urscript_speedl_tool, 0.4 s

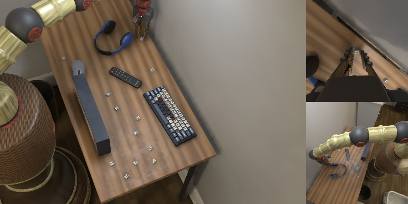R 17 1362 1235, 0 100 0, 90 0 -43, 24. Base. Camera 1401, 4 85 52, 100 -5 0

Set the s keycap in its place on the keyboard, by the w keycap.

speedl(in_tool([-0.001, 0.001, 0.033, -0.01, 0.01, 0.00]), a=5)
rq_move(228)
set_base([0.000, 0.000, 0.000])
